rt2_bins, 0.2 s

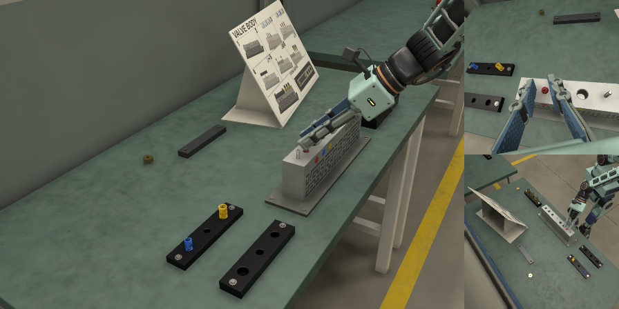R 462 275 974, 61 40 -68, 54 -84 -1, 25. Base. Camera -35 918 1410, 65 -56 -51, -67 -74 -5

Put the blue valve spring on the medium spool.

0 129 144 141 129 129 129 198 128 128 128
